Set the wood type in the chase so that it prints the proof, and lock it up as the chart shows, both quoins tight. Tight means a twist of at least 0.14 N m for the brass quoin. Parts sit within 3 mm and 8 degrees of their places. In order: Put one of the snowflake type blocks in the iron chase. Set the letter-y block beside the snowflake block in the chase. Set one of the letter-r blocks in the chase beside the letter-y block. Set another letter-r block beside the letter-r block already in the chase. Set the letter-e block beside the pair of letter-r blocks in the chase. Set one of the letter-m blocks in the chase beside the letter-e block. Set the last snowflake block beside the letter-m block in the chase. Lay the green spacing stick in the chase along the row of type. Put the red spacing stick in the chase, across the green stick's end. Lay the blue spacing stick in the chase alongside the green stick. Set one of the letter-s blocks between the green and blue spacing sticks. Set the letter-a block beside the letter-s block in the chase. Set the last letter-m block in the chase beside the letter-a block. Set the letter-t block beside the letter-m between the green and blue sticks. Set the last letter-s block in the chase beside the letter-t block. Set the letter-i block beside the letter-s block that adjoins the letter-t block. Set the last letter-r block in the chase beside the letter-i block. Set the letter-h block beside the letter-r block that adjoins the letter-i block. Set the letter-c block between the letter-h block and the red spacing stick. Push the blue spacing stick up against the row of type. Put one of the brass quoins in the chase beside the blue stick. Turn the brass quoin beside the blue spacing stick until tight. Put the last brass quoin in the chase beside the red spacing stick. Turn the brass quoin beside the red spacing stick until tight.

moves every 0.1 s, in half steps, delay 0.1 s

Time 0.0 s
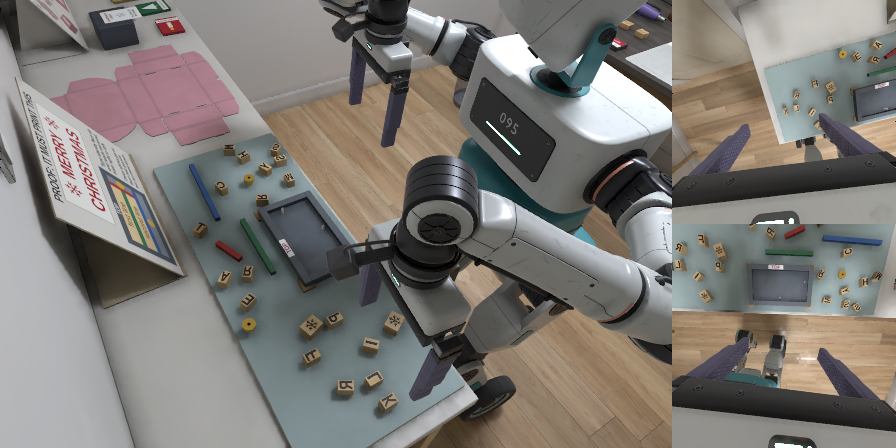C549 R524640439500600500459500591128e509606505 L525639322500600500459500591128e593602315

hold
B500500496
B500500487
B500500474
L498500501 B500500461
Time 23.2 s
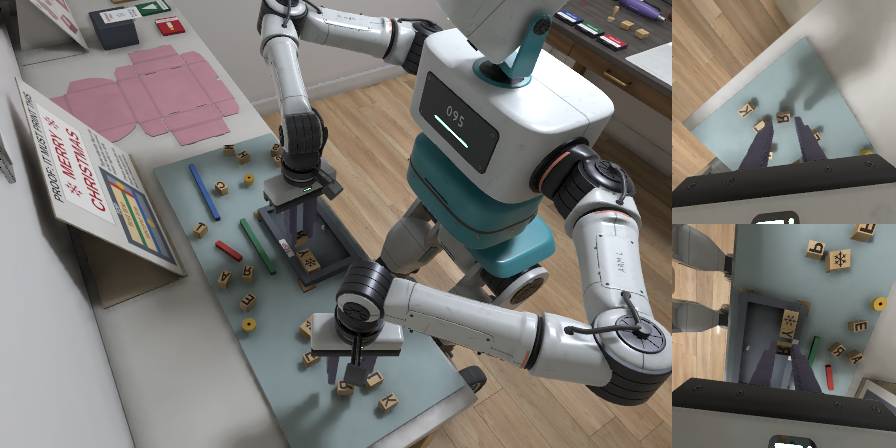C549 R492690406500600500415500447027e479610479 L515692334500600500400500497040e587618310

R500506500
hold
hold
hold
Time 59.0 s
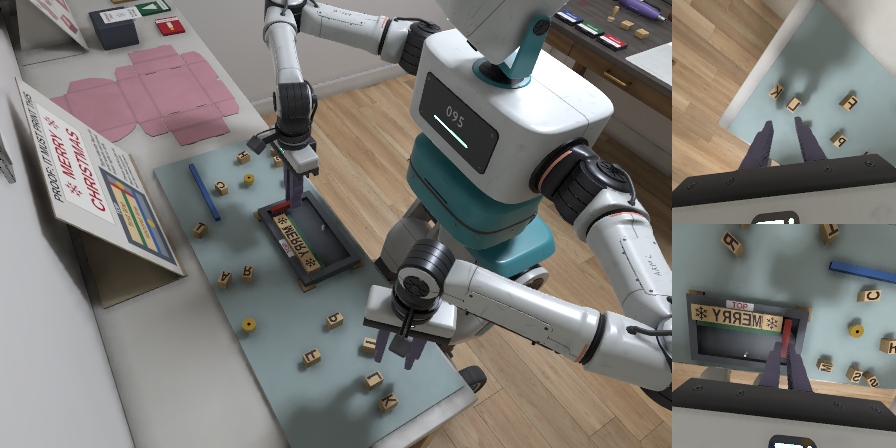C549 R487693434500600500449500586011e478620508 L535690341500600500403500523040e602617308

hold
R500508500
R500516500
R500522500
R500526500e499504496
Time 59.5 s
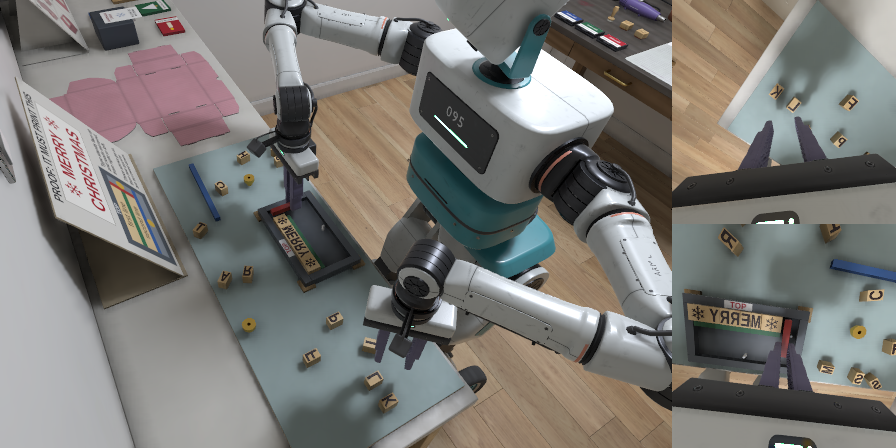C549 R487695434500600500449500586011e478621508 L535690341500600500403500523040e602617308

R500524500
R500516500500500500505
R500508500
hold
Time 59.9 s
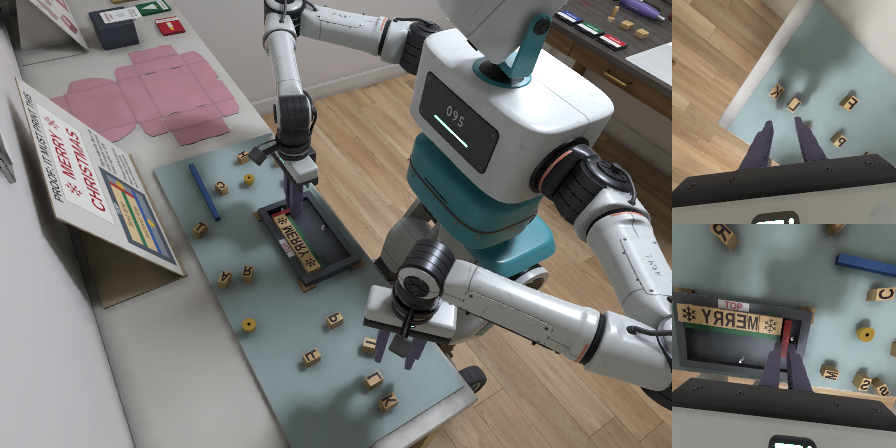C549 R487700434500600500449500586011e478622508 L535690341500600500403500523040e602617308

hold
hold
hold
R500490500
R500476500498500501508
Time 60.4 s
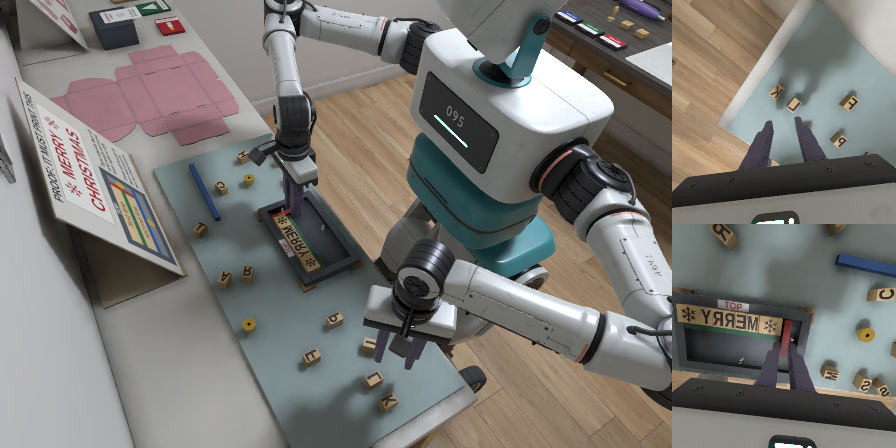C549 R487700434500600500449500586016e478622508 L535690341500600500403500523040e602617308

R494466502498504501500
R482464507500514500500
R456478515502536499500
R428492525502562499500
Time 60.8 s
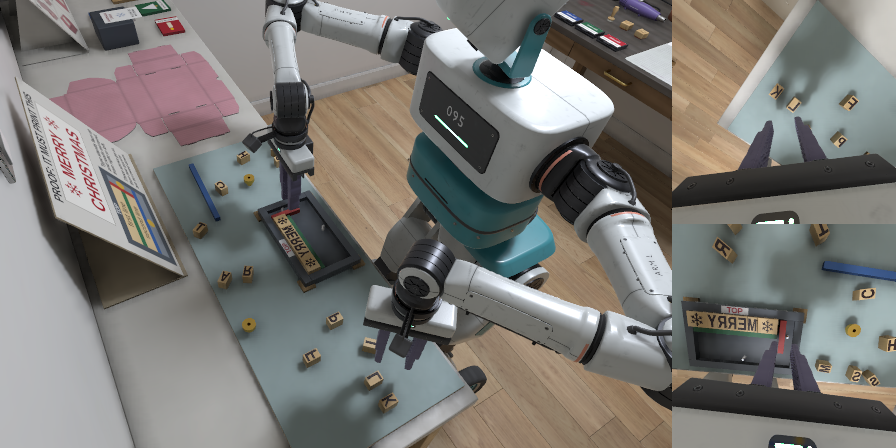C549 R484693435500600500457500590024e479620510 L535690341500600500403500523040e602617308

R398500536500584500500
R380502545500600500500
R373500546501608502500e505500516
R371500544501608502500e501496502
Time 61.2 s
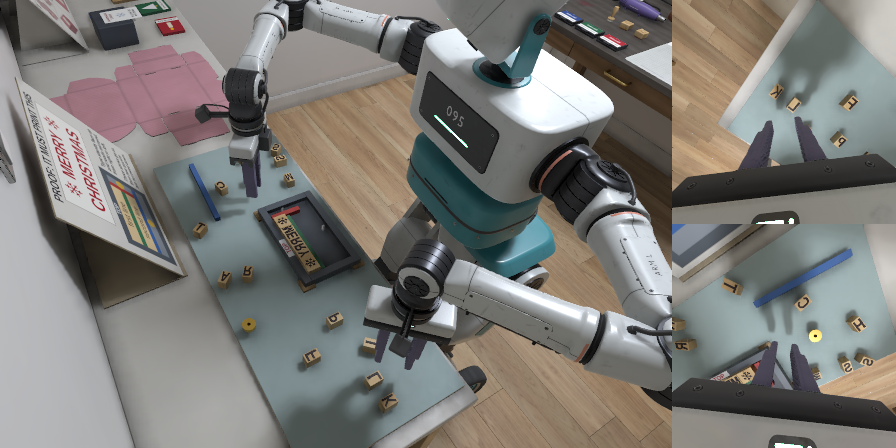C549 R461692443501600500523500597024e480621515 L535690341500600500403500523040e602617308

R378500543500600503500e498498494
R392500538500590503500
R422500527501566502500
R451500516501540502500
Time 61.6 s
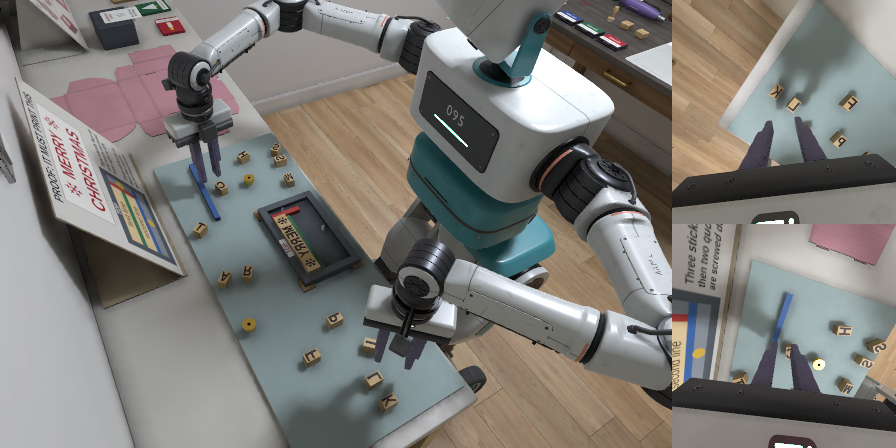C549 R436692452501600500582499558024e480620514 L535690341500600500403500523040e602616308

R477500506500518503500
hold
hold
hold
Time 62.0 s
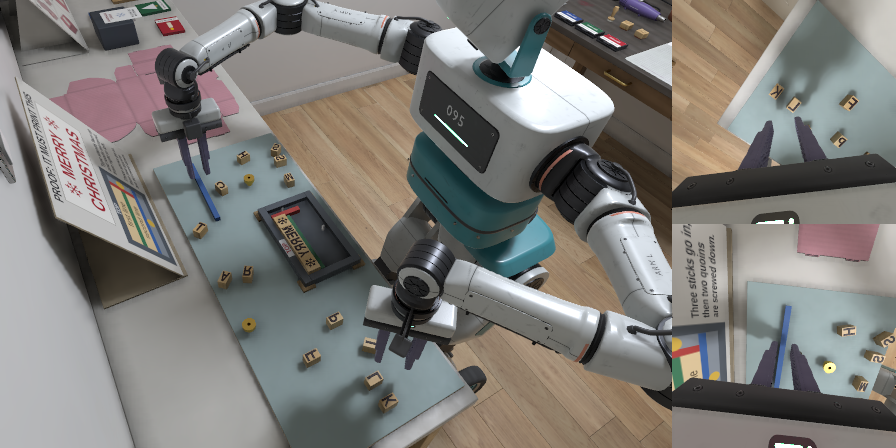C549 R432692454501600500588500547024e479621512 L535690341500600500403500523040e602617308

R499510498501500502500
R496522498
R498528497
R499526498
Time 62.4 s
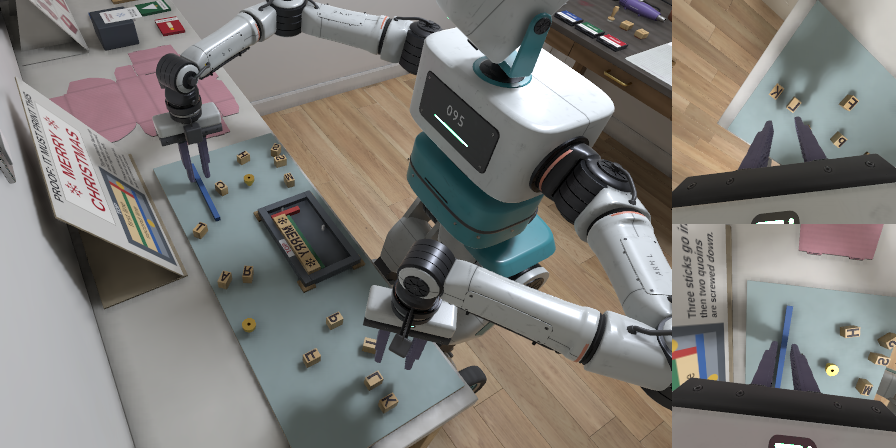C549 R431695453500600500588500547024e479622511 L535690341500600500403500523040e602617308

R500526500
R500524500
R500518500
R500512500
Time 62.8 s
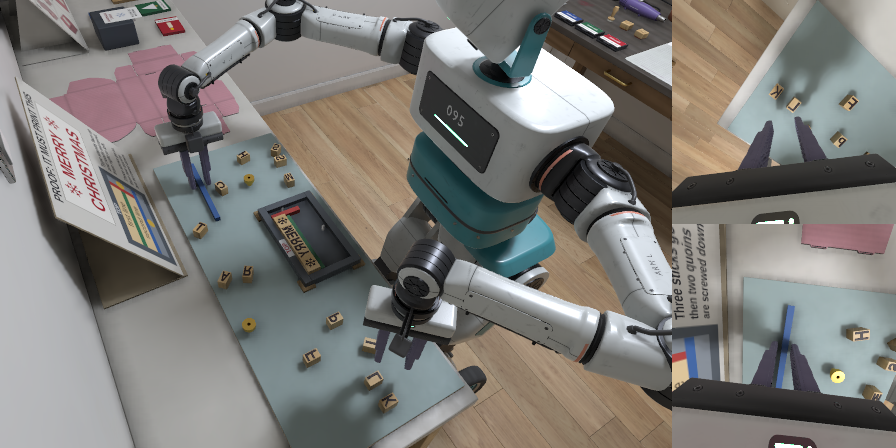C549 R431701453500600500588500547024e479624511 L535690341500600500403500523040e602616308

hold
hold
R500500500500500500485
hold
hold
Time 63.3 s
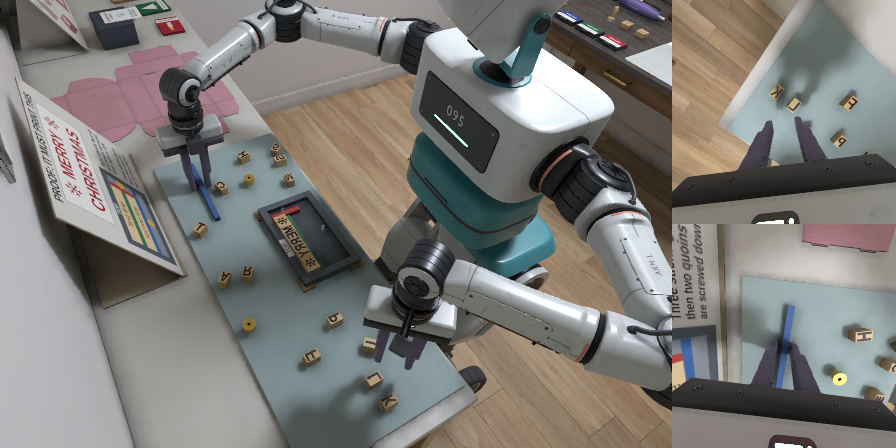C549 R431702453500600500588500547024e479625511 L535690341500600500403500523040e602616308

hold
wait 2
R498500501500500500497
hold
R500500500
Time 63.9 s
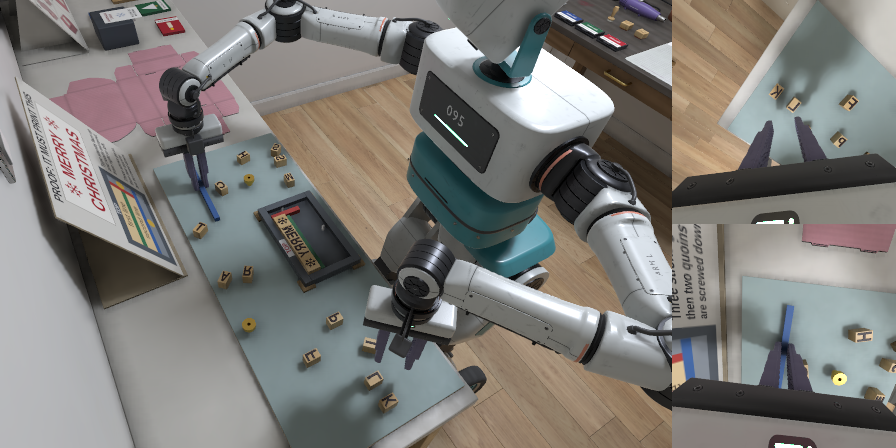C549 R431702453500600500588500547011e479625511 L535690341500600500403500523040e602617308

hold
hold
R500486500
R500472500
R504458499
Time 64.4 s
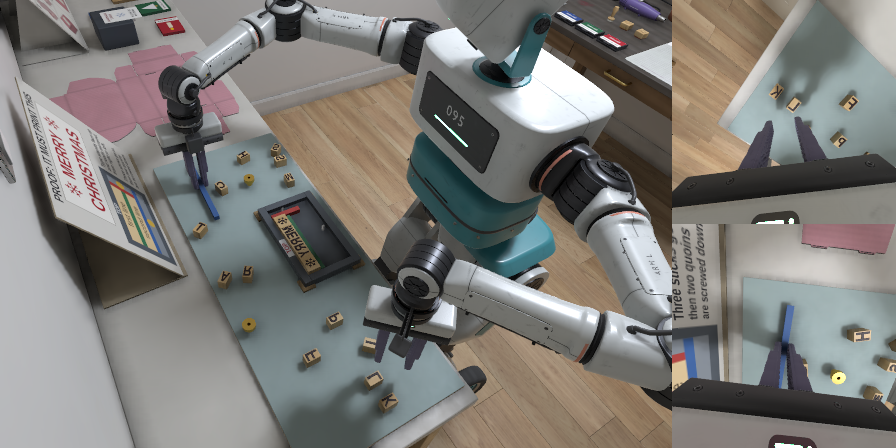C549 R431700453500600500588500547011e479624511 L535690341500600500403500523040e602617308

R513452494
R539462484500498500500
R567480472503498500500
R596494459503498500500e505486509
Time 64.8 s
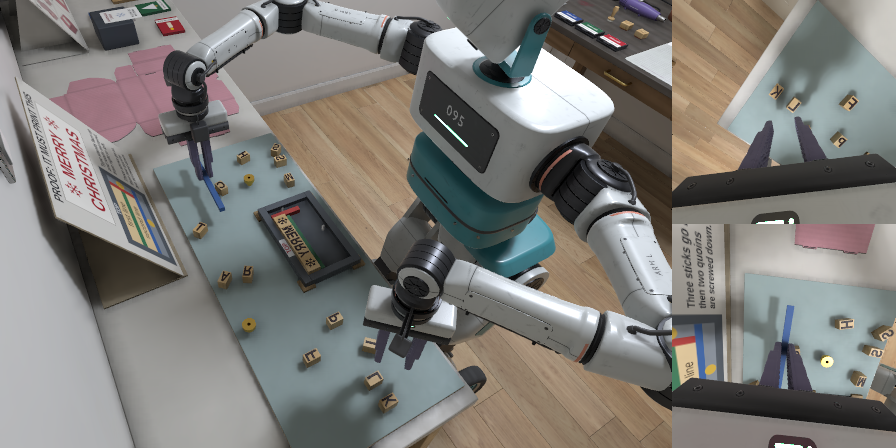C549 R437691451499600500588500548011e479621513 L535690341500600500403500523040e602616308

R617500450e502486503
R628500449502498499500e499488493
R630500448503498500500
R630500448503498500500
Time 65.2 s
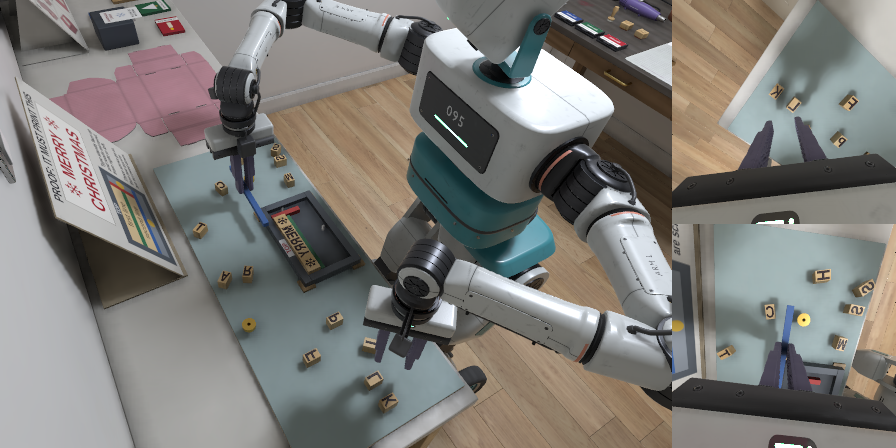C549 R463691440498600502587501549011e480618513 L535690341500600500403500523040e602617308

R628500449502498499500
R621500452502498499500
R607500455502498499500
R578502466
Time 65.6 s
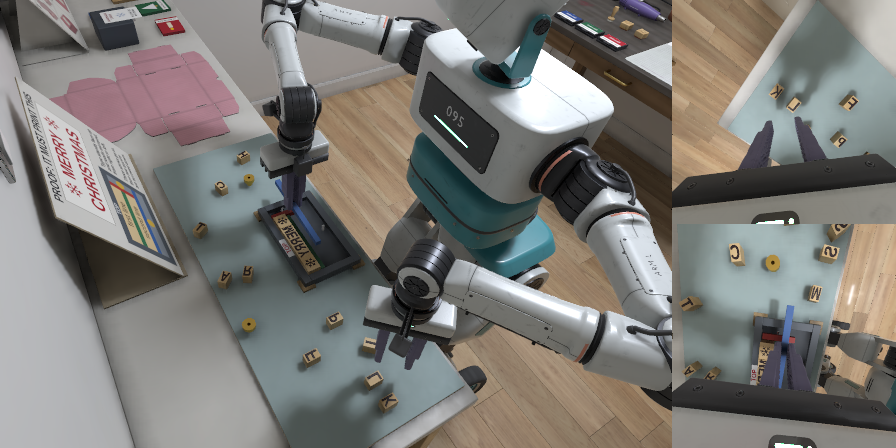C549 R490691430497600504586501550011e478616502 L535690341500600500403500523040e602617308

R548504480
R521504491
R507504497e501496494
R502504499
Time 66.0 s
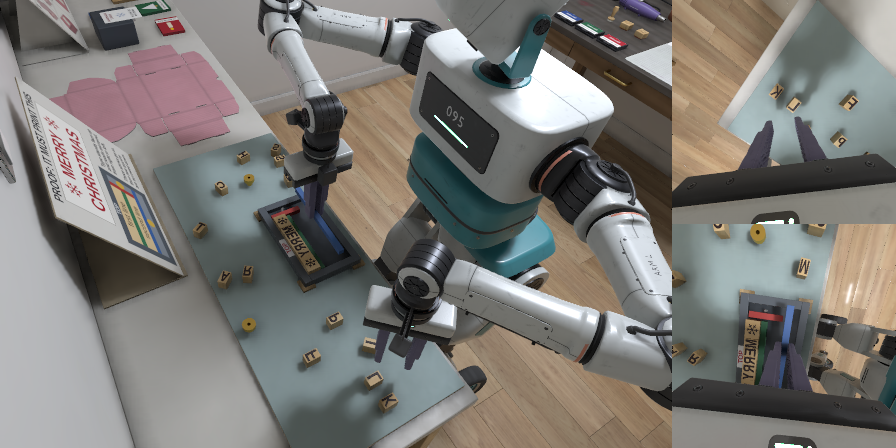C549 R499692426497600504586500550011e477615494 L535690341500600500403500523040e602617308

hold
hold
hold
R500508500
R500518500
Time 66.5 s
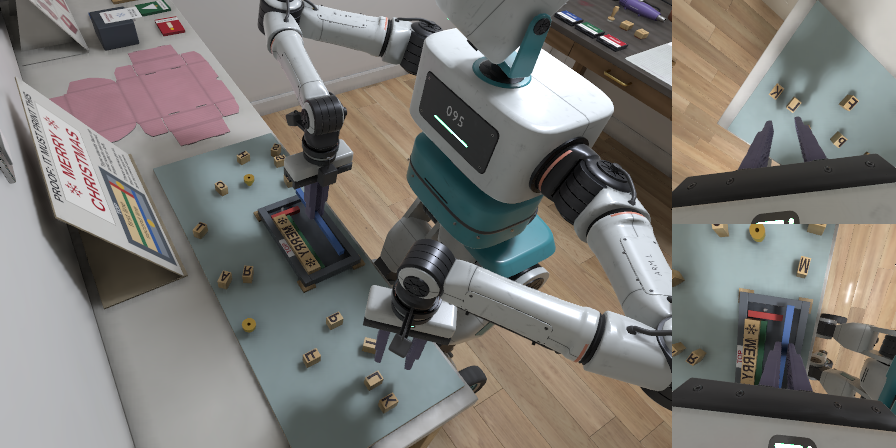C549 R499692426497600504586500551011e477615494 L535690341500600500403500523040e602617308

R500522500
R500518500500498500500
R499512498
R500506497
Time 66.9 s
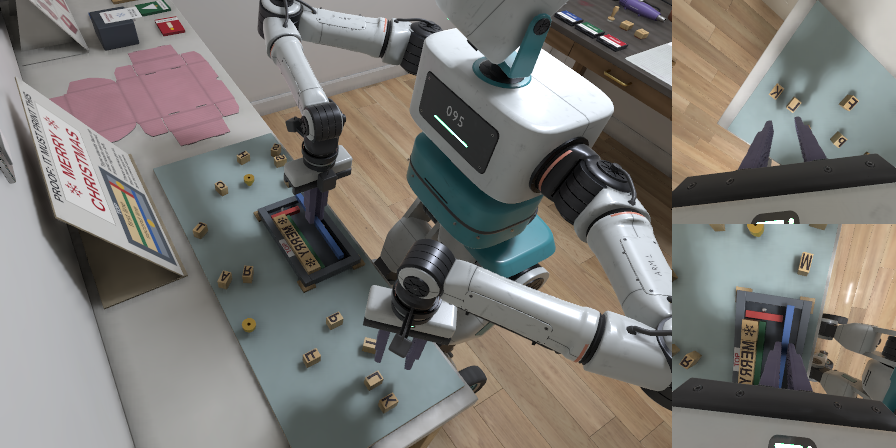C549 R499696426497600504586500551011e477617493 L535690341500600500403500523040e602617308

R503502495
R505502496
R502506499499500498500
R500510500495500497500
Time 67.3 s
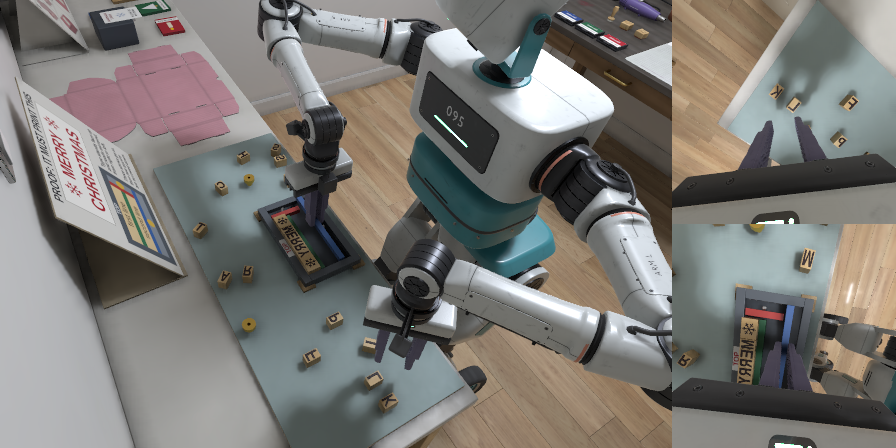C549 R499697425497600504586500551011e477618492 L535690341500600500403500523040e602617308

R500512500495500497500
R500512500496500498506
hold
hold
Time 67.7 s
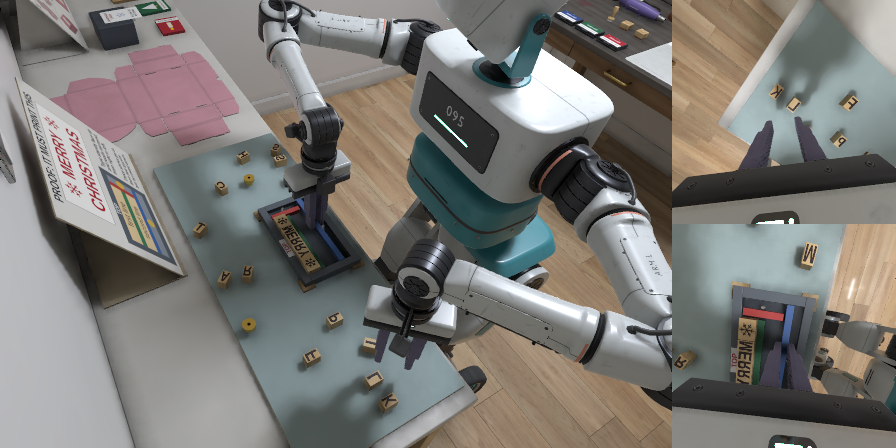C549 R499700425500600501586500551011e477620495 L535690341500600500403500523040e602617308

hold
hold
hold
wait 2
R500488500
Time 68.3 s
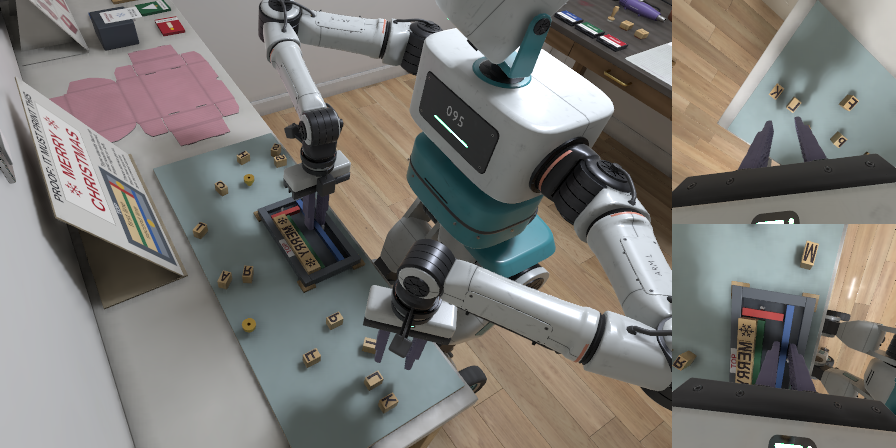C549 R500700425500600500586500551017e477620495 L535690341500600500403500523040e602617308

R498476501500500500523
R498468507
R492466516
R481478541499502498500
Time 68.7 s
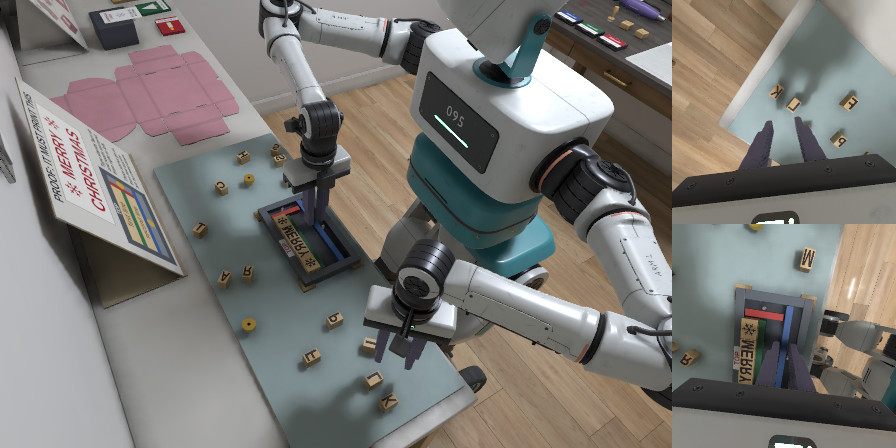C549 R499695426500600500586500551027e477618496 L535690341500600500403500523040e602617308

R468492569500504500500
R458500598500504500500e526504610
R450500617500504500500e543508627
R447500622502504499500e555516630
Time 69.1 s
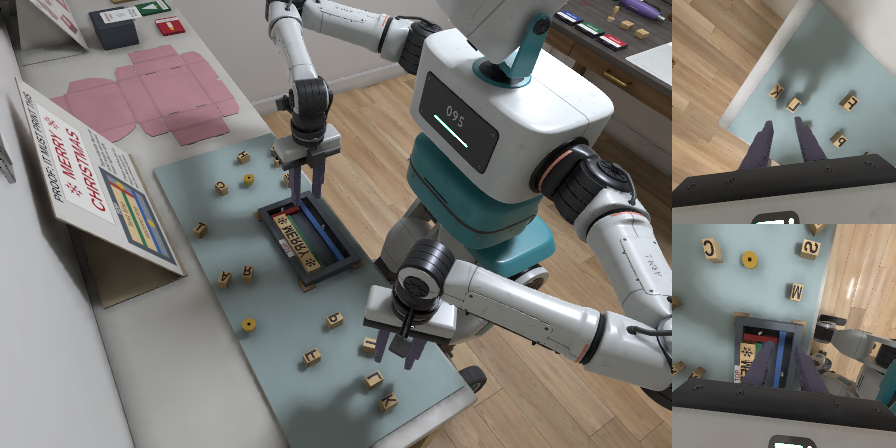C549 R493692440500600500587500549040e480617514 L535690341500600500403500523040e602617308

R447500622502504499500e565520617
R449500615503504500500e567522600
R453500604e564518580
R466502576503502500500
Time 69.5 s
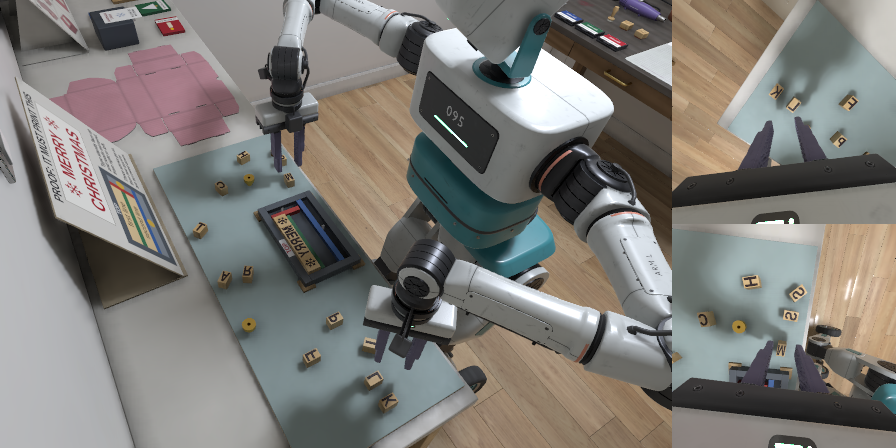C549 R483692463501600499588500547040e494622541 L535690341500600500403500523040e602617308

R481500546
R489500522
hold
hold
